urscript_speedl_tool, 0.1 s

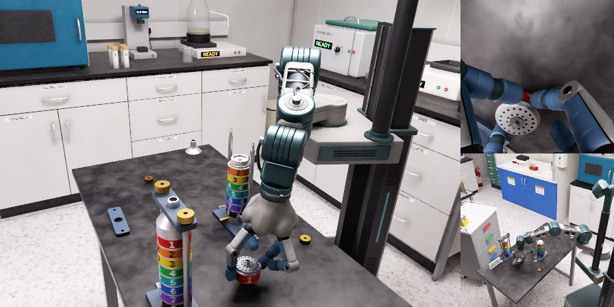R 83 526 611, -10 99 -6, 50 0 -87, 47, tips 0 -33 128, 1 0 151, 0 33 127, -71 0 159. Base. Camera 573, 2 42 91, 100 -4 0

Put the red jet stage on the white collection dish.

speedl(in_tool([0.138, -0.084, -0.152, 0.01, 0.03, 0.00]), a=5)
rq_move(181)
set_thumb([0.000, 0.000, 0.000])
set_index([0.000, 0.000, 0.000])
set_middle([0.000, 0.000, 0.000])
set_ring([0.000, 0.000, 0.000])
set_base([0.000, 0.000, 0.00])
